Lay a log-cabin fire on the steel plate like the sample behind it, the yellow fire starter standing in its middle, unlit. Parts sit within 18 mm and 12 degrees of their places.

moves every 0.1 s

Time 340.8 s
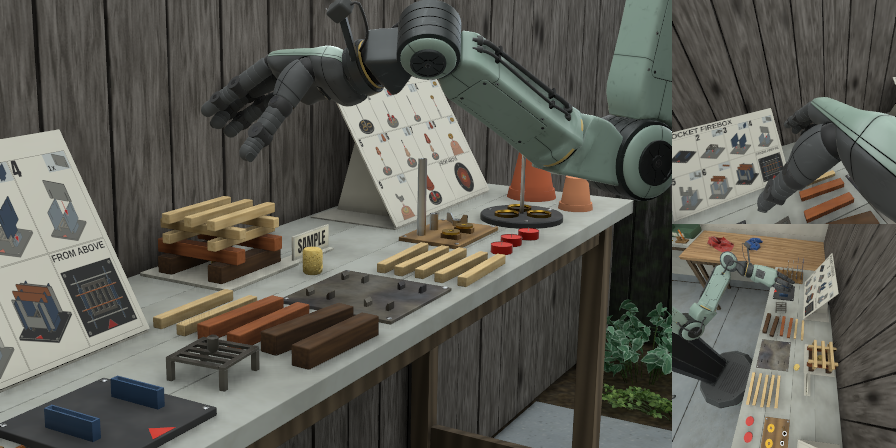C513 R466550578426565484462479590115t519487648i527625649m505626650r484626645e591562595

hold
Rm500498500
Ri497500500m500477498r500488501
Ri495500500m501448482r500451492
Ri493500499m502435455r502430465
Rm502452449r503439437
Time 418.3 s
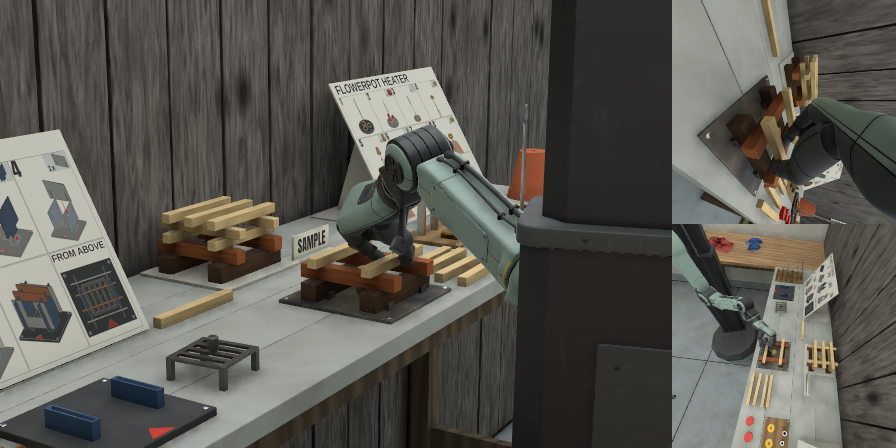C513 R517606637538571559416500554013t520533649i520579650m508552584r487548576e568587521

R500499500m499500503r500500503
R500495500r500500502
R500489501m500500503
R501482504m500500503r500500501
R504479510
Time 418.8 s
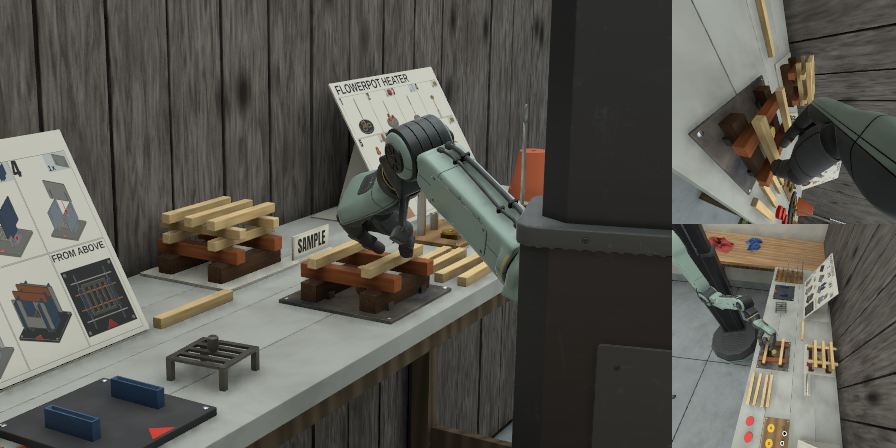C513 R518601638538571559416500554012t519534649i520579650m508552588r487548579e567587523

R507483523m500501502
R510490535500499500500
R513496544
R514501548
R514504549
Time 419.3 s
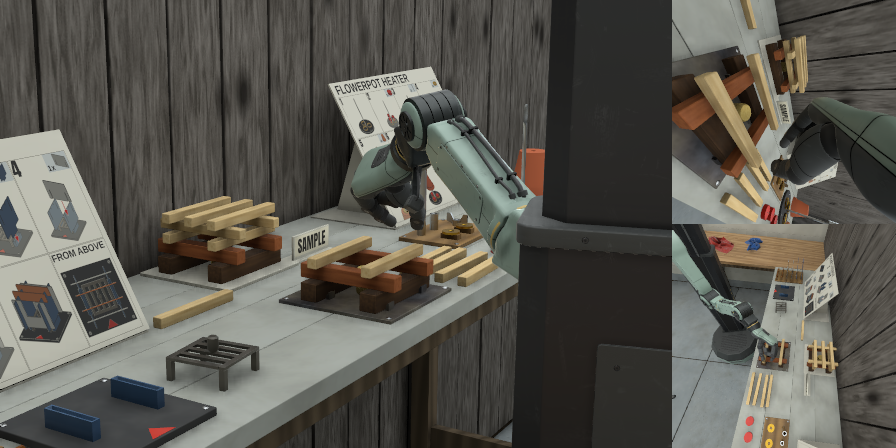C513 R523596655538571559415501553013t519534649i520579650m508553590r487548580e564582537

R514507549
R514510548
R514512546501499501500
R512514540
R510515532
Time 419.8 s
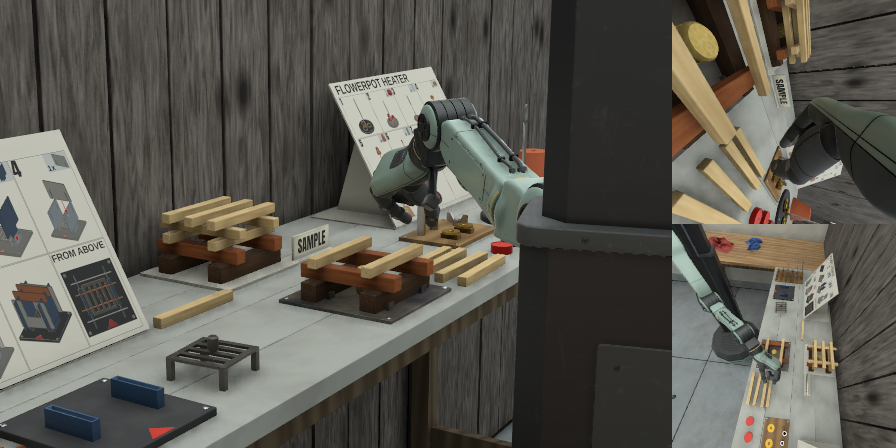C513 R531603683537571559415500553013t519534649i520579650m508553590r487548580e563574555

R506513519
R502511508
R500507502
hold
hold
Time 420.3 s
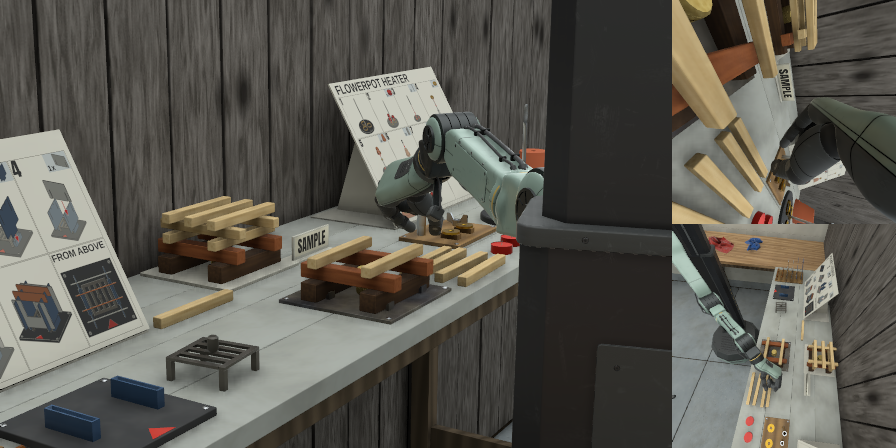C513 R533607689537571560415500553013t519534649i520579650m508553590r487548580e563571559

hold
R500509500
R500517500
R500519499
R500517499
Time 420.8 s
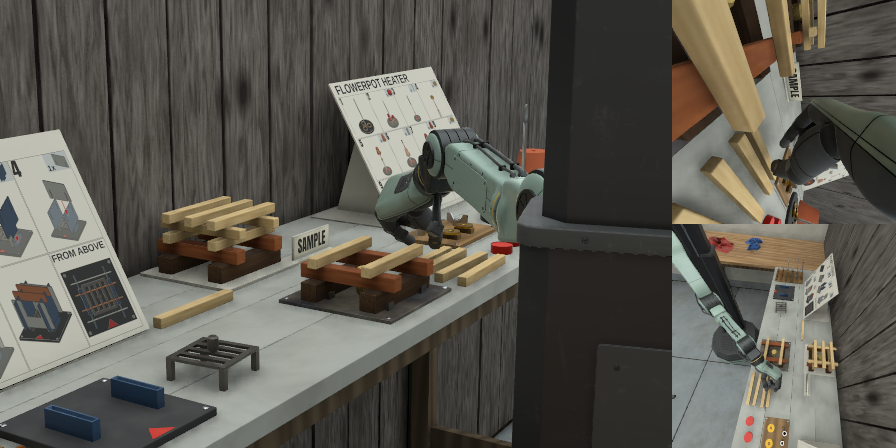C513 R533614689537571560415500553013t519534649i520579650m508553590r487548580e564572559

R500513500
R500509500
R499505500
R497502501
R494501504
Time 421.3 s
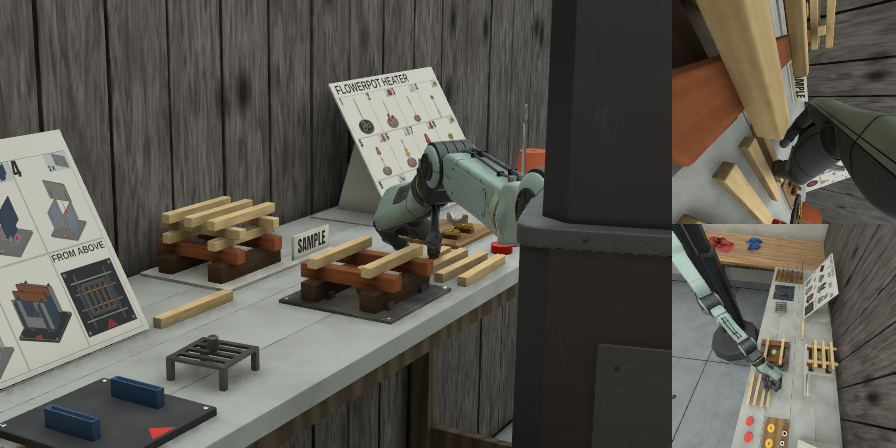C513 R532617689537571560415500553013t518534649i520579650m508553590r487548580e563572559

R491501506t502500500
R490500506
R490500505t503501500
R494498503
R498497501500500500500
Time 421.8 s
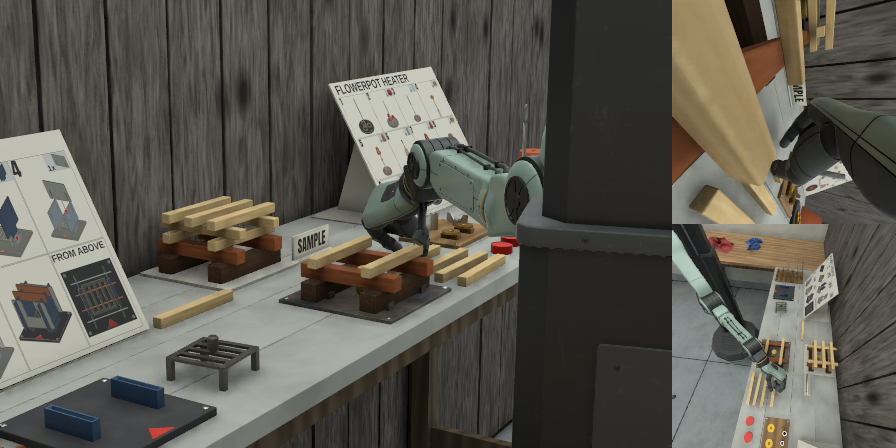C513 R528617691537571560415500553013t520533649i520579650m508553590r487548580e561569562

hold
hold
R501499500t500501500
Rt499500500
R501500500
R504501498
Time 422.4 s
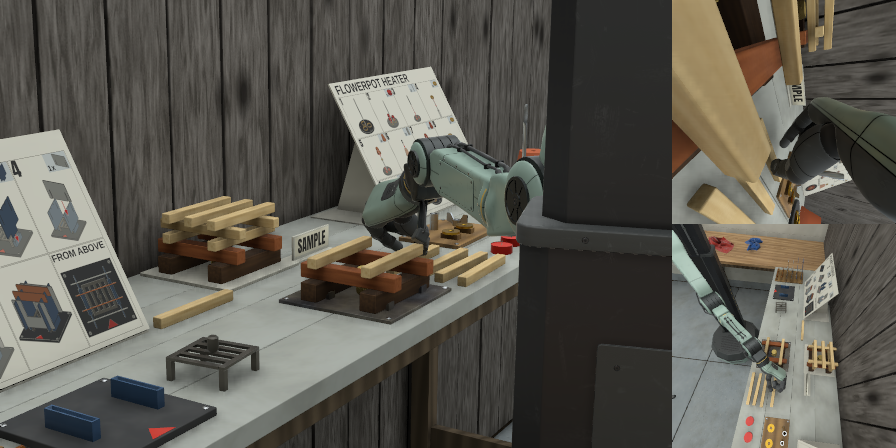C513 R528616691537571560415500553012t520534649i520579650m508553590r487548580e561569562

R506502495500501500500
R505504496
R502506499
R500507500
R499506501
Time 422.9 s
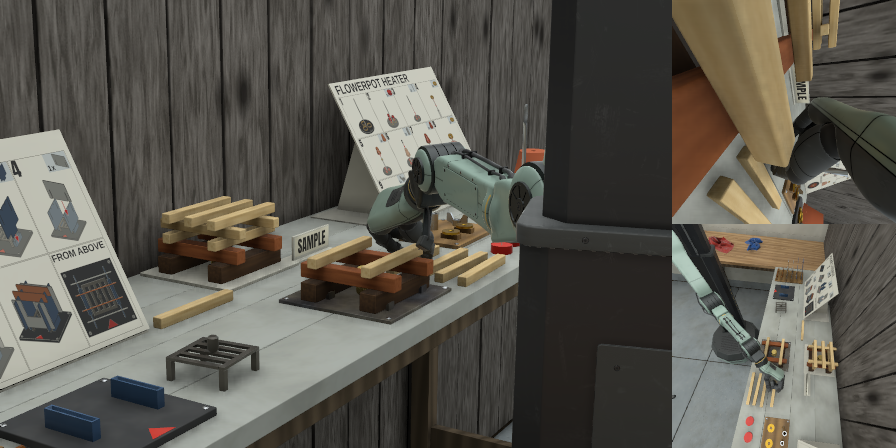C513 R530619690538571560416500554012t520534649i520579650m508553590r487548580e562570561

hold
hold
hold
hold
Rt500504500i501495500
Rt500505500i501494500
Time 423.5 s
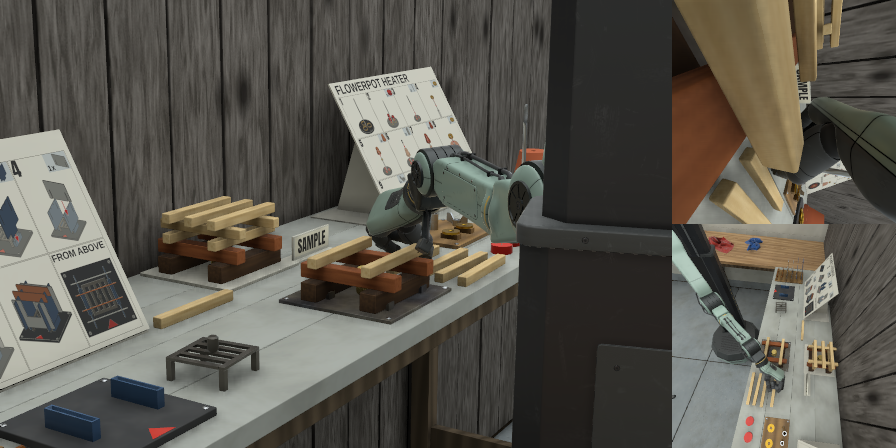C513 R530620690538571560416500554010t520536649i521577651m508553590r487548580e562570561

Rt500505500i501494500
Rt500505500i501494500
Rt499505500i500494500
Rt500501500i500497500
Rt501508497i501491497m500500498r500500499
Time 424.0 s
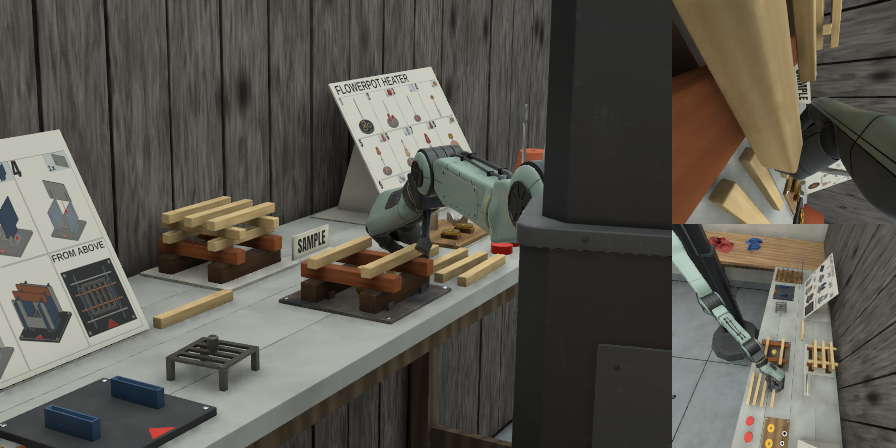C513 R530619690538571560416500554004t519539649i521571651m508553590r487548580e562570561

Rt502514495i503486494m500499496r500500496
R501498499t501510497i502491497
R500492499m500500496r500500496
R499483497500497500500m500500496r500500497
R497473492500491500500i501491497m500500496r500500497
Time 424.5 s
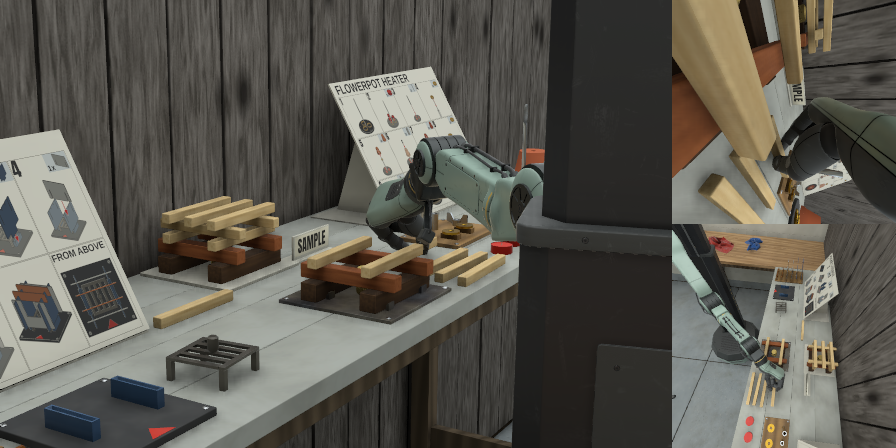C513 R529614689536571561414500550002t520541649i522571651m508552584r487549574e562570560

R496470485500487500500t501510497i501490496m500500496r500500497
R493473479500484500500t501512497i501488496m500500496r500501497
R491478476500481500500t502514495i502486495m500500496r500501497
R491481475499480500500t502516495i502484495m500500496r500501497
R490484474499480500500t503518494i503482494m500501497r500501497
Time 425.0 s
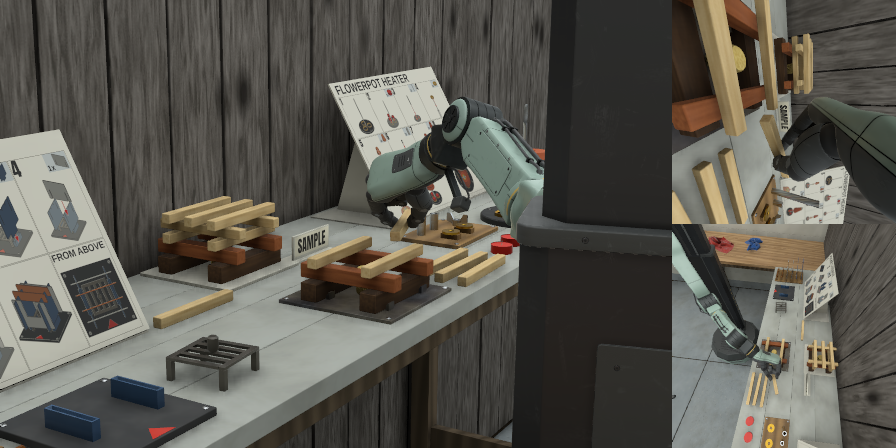C513 R524601677514571569402500519001t519541648i521570650m508553578r487550570e567575554

R489485475500481500500t503519494i504480493m500501498
R489487474500481500500r500502498
R488488474499480500500m500501499
R488490474499480500500i502481492
R489492475499481500500
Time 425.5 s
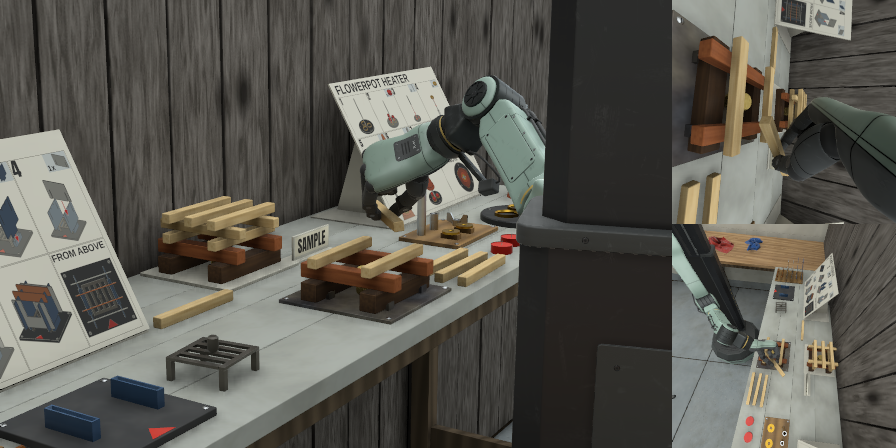C513 R516594663488570570402501483002t519541648i523570650m508554576r487552567e569577552

R489493475499481500500
R489494476499480500500
R490495477499480500500
R491496477499480500500
R492496478499481500500
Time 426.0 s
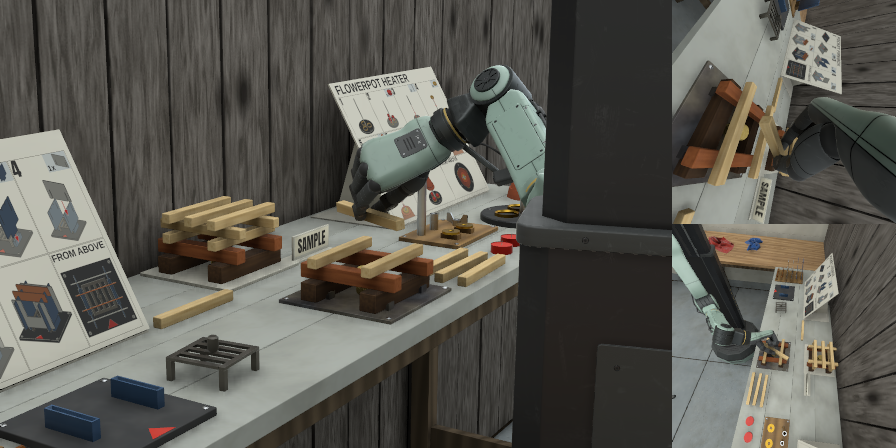C513 R510591649464570561414501448002t519541648i523570650m508554576r487552567e570576553

R493497478499481500500
R494499478499480500500
R494500479499480500500
R494501481499482500500t504519494i502481493
R494504483499483500500
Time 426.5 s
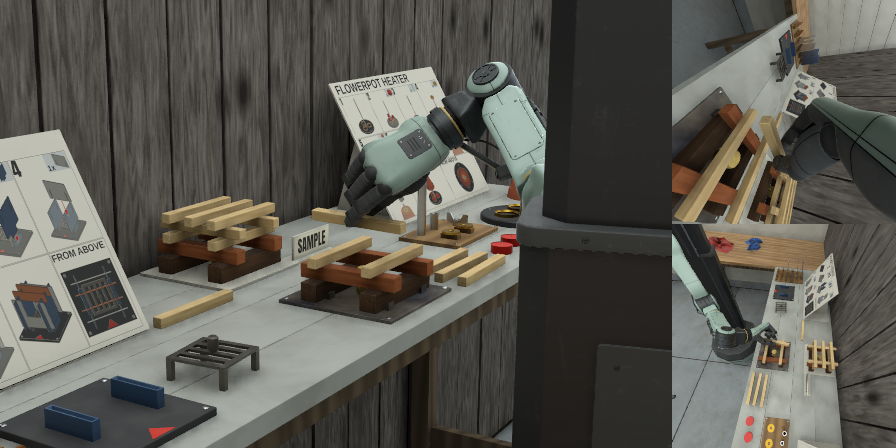C513 R506591638446571546435501424002t519541648i522570650m508554576r487552567e569574557

R495506487499487500500
R497508492499492500500
R498507496t503513496i502487496
R499503499500499500500t503508498i501492498
hold
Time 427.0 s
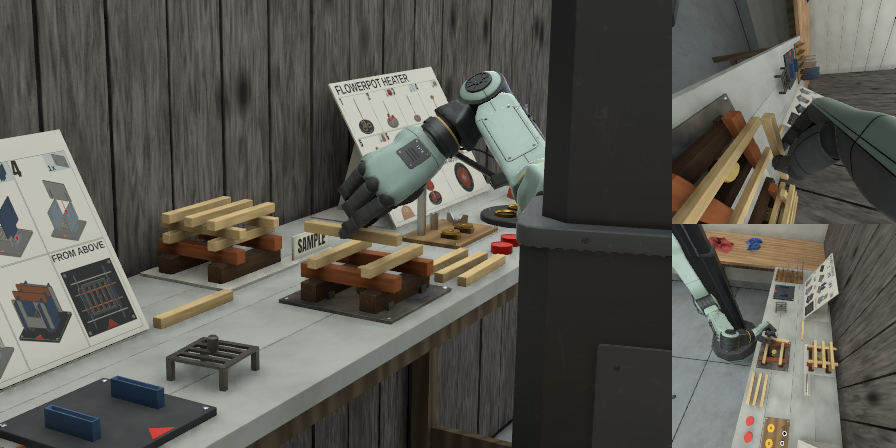C513 R504594634440571538446500416003t521541648i521571651m508554576r487552567e568573559

Rt502508498
hold
R500503500500499500500
R500508501500497500500
R500511502500496500500
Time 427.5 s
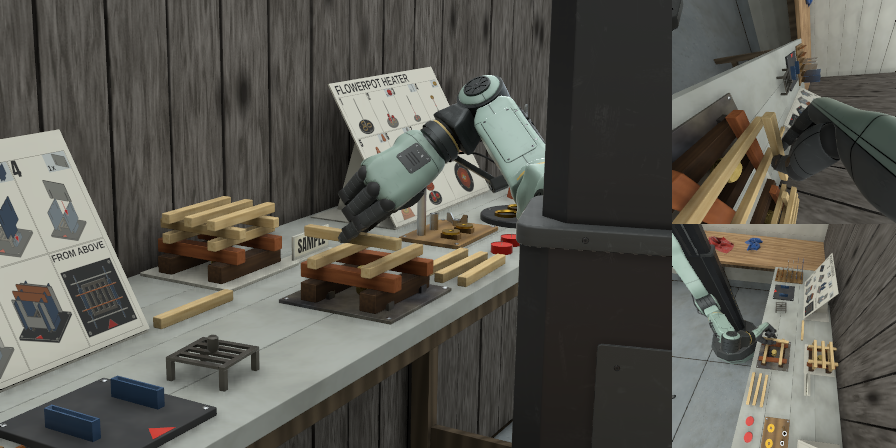C513 R504596634439571536449500414003t521541649i521571651m508554576r487552567e568572559

R500513502
R500513501
R500510500
R501506499t500508498
hold
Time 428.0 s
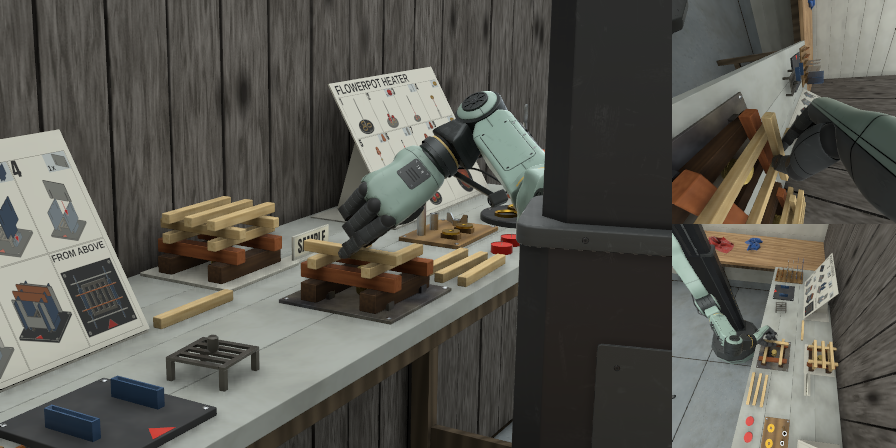C513 R504602634439571536450500414003t521541649i521571651m508554576r487552567e568572560

R500501500
hold
Rt501509497i502490496
Rt500505499i501495499
Rt500500501i500500501
Rt500499500i500501500
Rt500499500
Ri500501499
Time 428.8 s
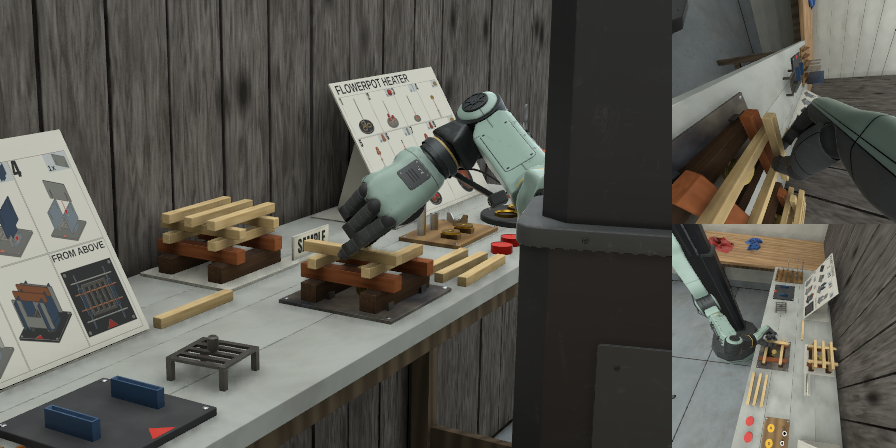C513 R504602634439571536450500414005t520539649i521573651m508554576r487552567e568572560

Rt500499500
Rt500495500i499505500m500500501r500500501
Rt500493500i499506500m500501504r500498506
Rt500495500i499505500m500498508
Rt500499500i500502500m500496507r500499506
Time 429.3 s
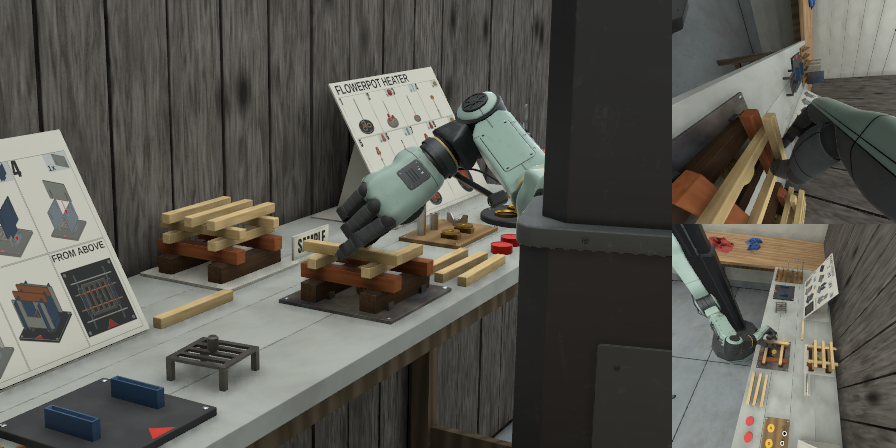C513 R504602634439571536450500414014t520533649i520579650m508553581r487550572e568572560

Rm500499507r500499506
Rr500499506
R500497500m499502504
R500492500
R502486502500502500500m500500502
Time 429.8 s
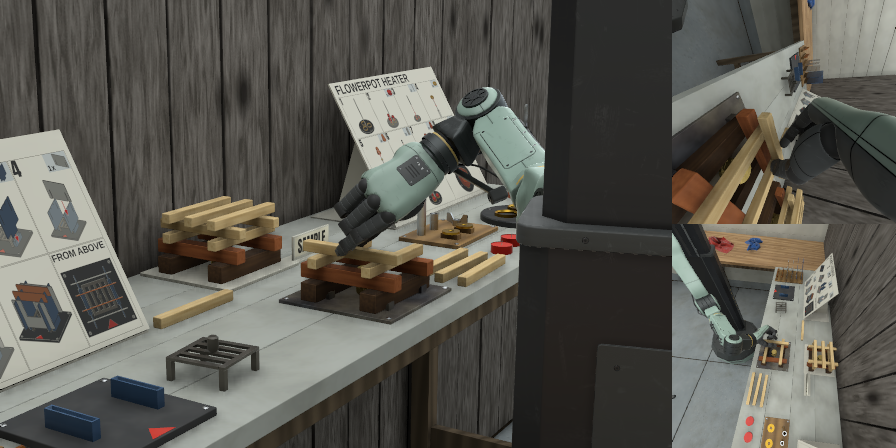C513 R504600634439571536450500414013t520534649i521579651m508553588r487549579e568572560

R504481505500506500500m500500502r500500501
R507482509500511500500
R510488514500515500500m500500501
R512495518500518500500
R513499519500519500500
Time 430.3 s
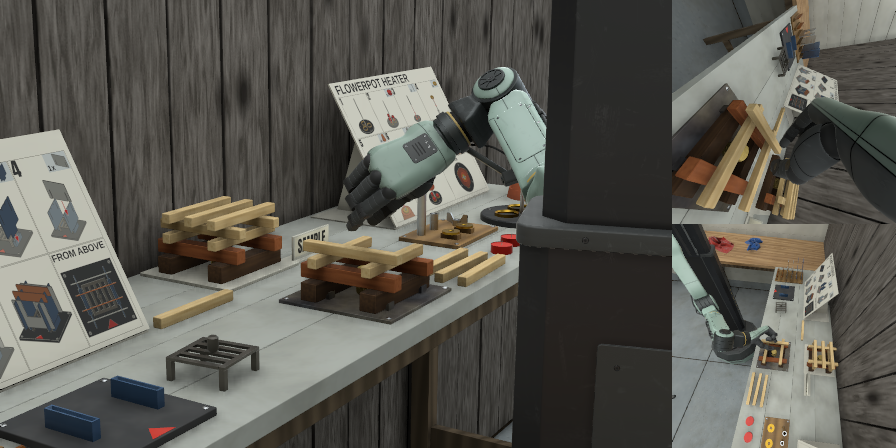C513 R509593642451571550429500430013t520534649i521579651m508553589r487549580e570574558

R513501519500518500500
R514502519500518500500
R513502520501519500500
R513503520501519500500
R513504519500518500500
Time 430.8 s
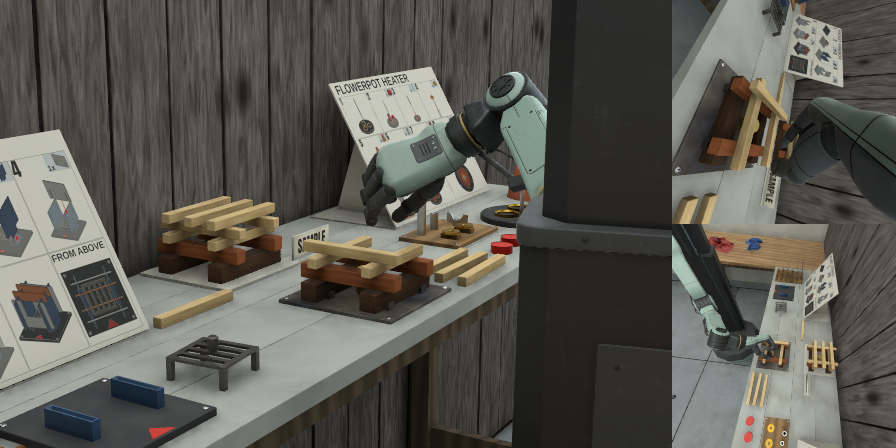C513 R518594654471571564409500459013t520534649i521579651m508553589r487549580e572576553

R512503519501518500500
R512504519501518500500
R512505519501518500500
R512505519500519500500
R512505520500519500500
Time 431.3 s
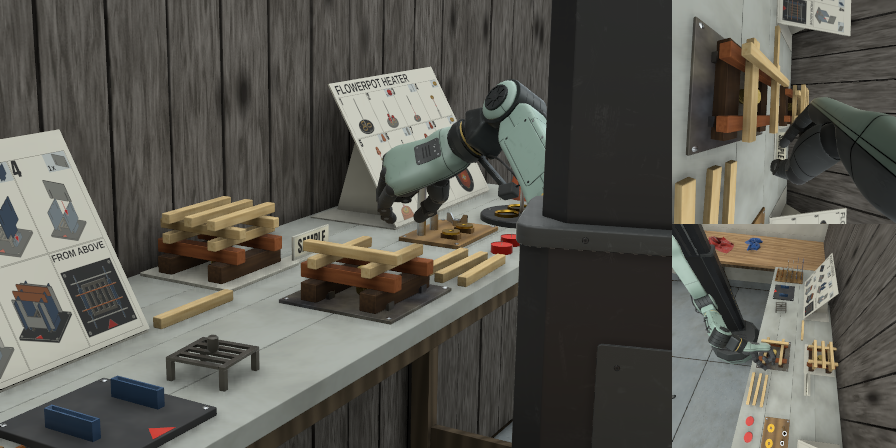C513 R526597665495572570400500493013t520534649i521579651m508553589r487549580e572578550

R511505520501518500500
R511506520501518500500
R511507520501518500500
R511507520501519499500
R512508520500519499500
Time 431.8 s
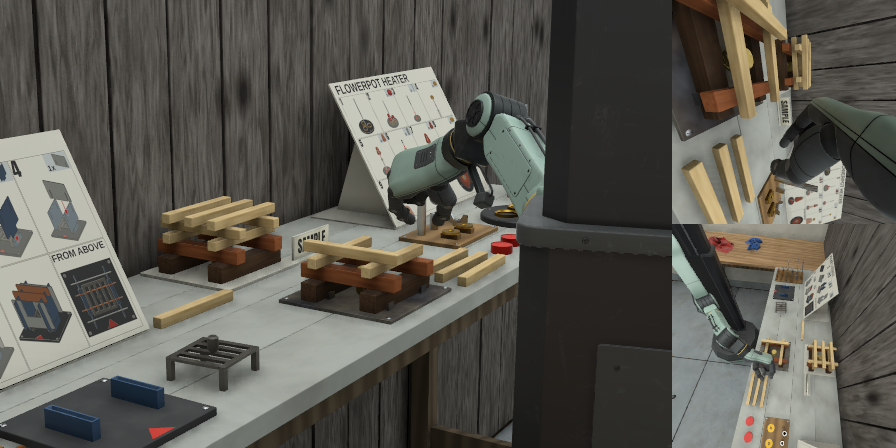C513 R533600676519571568404500527013t520534649i521579651m508553589r487549580e570577551

R511508520500518500500
R511510519501517500500
R510510517501515499500
R506510513500511499500
R503511507500507500500
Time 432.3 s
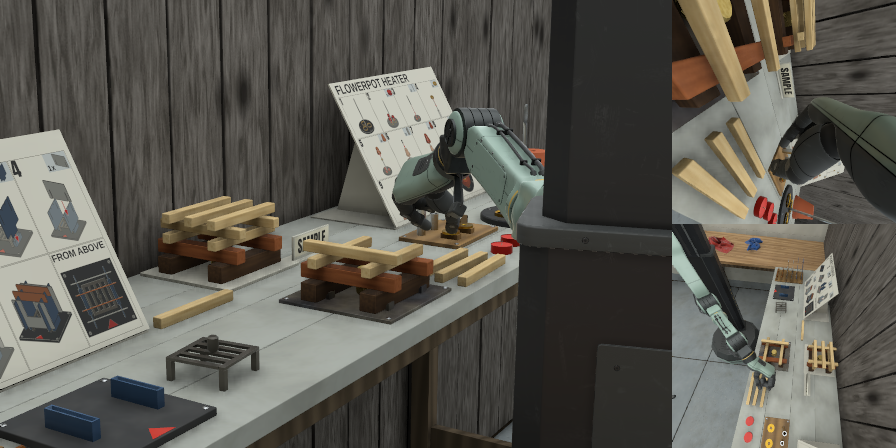C513 R539606685536571560415500552013t520534649i521579651m508553589r487549580e567575555

R502509503
hold
hold
hold
hold
R500509500
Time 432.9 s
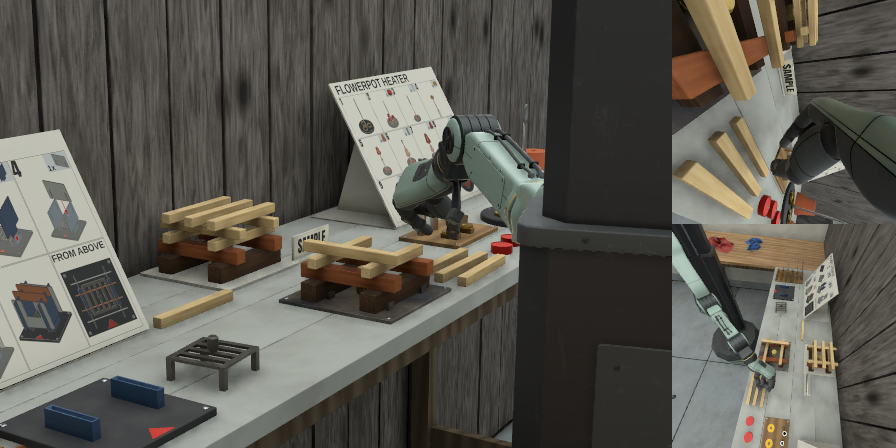C513 R540607685537571560415500553013t520534649i521579651m508553589r487549580e567575555

R500518500500501499500
R500523500
R499522500
R500518500
R500512500
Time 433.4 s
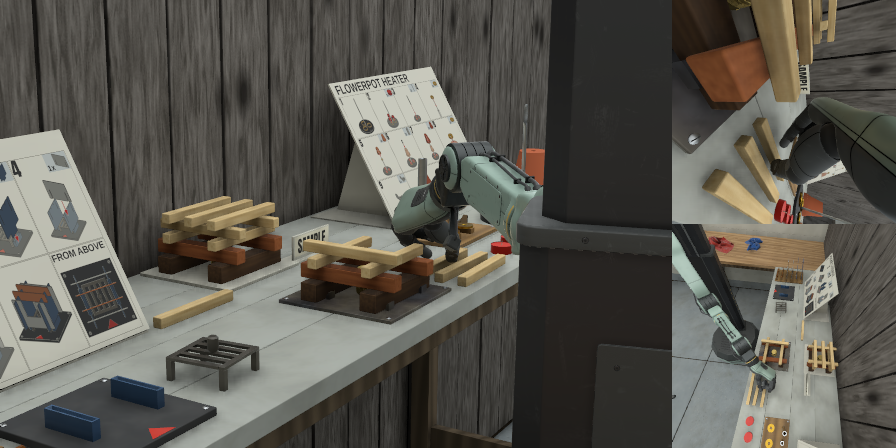C513 R540618685539571559416501554013t520534649i521579651m508553589r487549580e567575555

R500506500
hold
hold
Rt499504500i500495500
Rt499506500i500494500
Ri501493500
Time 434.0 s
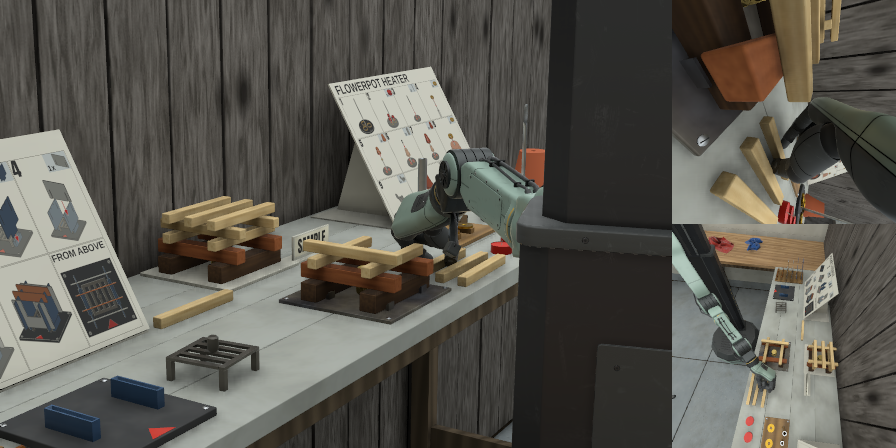C513 R540620685538571559416500554008t519537649i521576651m508553589r487549580e567575555

Rt500506500i501493500
Rt500505500i501493500
Rt500501499i500496499
Rt501508497i502490496m500500499r500500499
Rt502516495i503484494m500500496r500500496
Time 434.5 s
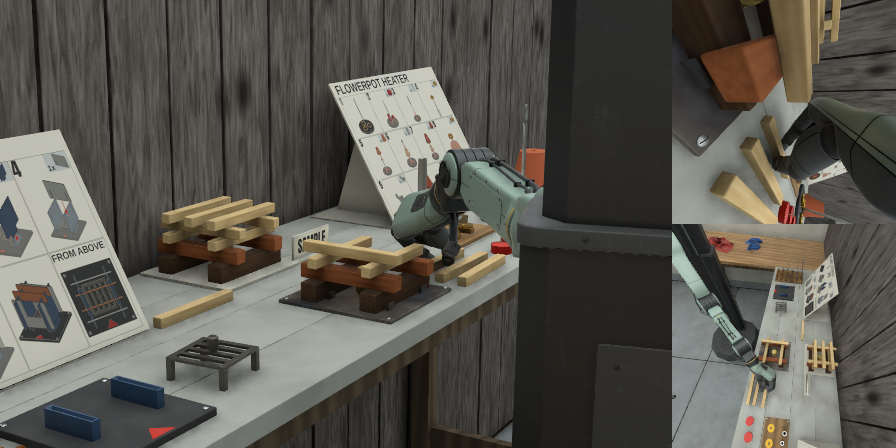C513 R540620685538571559416500554003t519540649i521571651m508553589r487549580e567575555

Rt501513496i502488496
Rt501511497i501490497m500500496r500500496
R500498500t501509497m500500496r500500497
R500492500m500500496r500500497
R500483498500496500500m500500496r500500497
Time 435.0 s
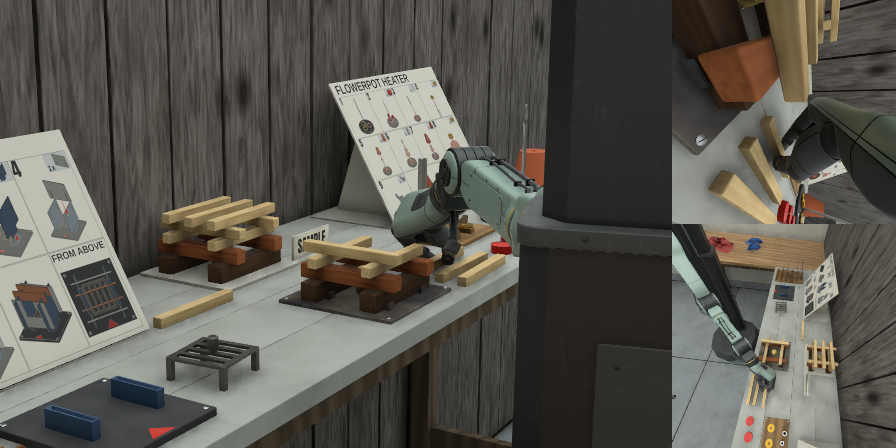C513 R540618685538571559416500554002t519541648i521571650m508553583r487549574e567575555

R499474495500491500500i502490497m500500496r500501497
R499473492500486500500t502510497r500501497
R498479490500483500500t502513497i502488496m500500497r500501497
R497485488500481500500t502514496i502485495m500500497r500501497
R496488488500481500500t502516495i502483494m500501497
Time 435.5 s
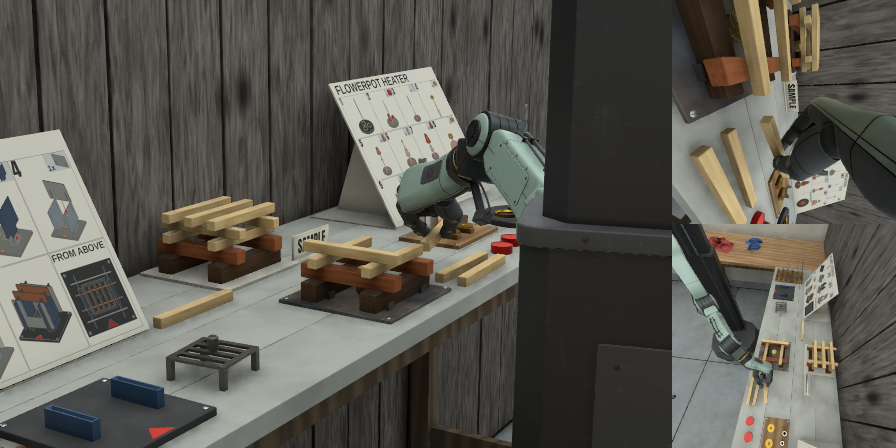C513 R538606681521570568405501530002t519541648i522571650m508553578r487550569e571576553

R496489488500481501500t503518494i503481493r500501498
R495489488499480501500t503520493i504480492
R495489488499480500500
R494490488500481500500
R493491487500481500500
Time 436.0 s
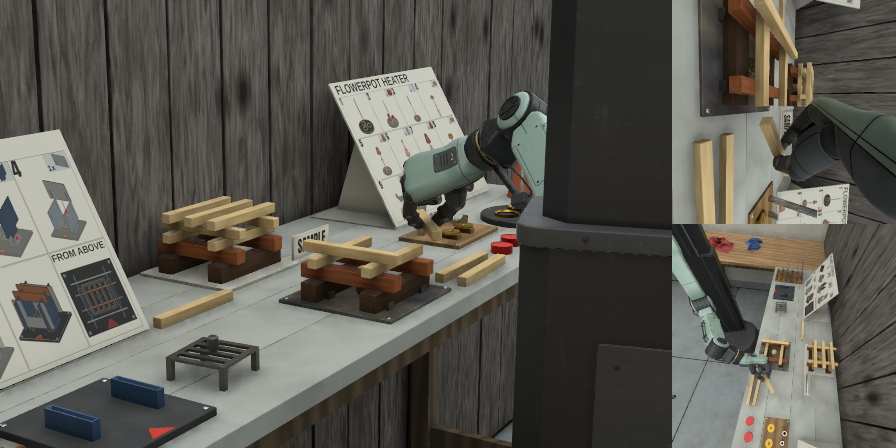C513 R534601674496570571400500494002t519541648i523570650m508554576r487551567e575575555

R492490486499480500500
R492490486499480500500
R491491487499481500500
R489492486499481500500
R489492486499481501500
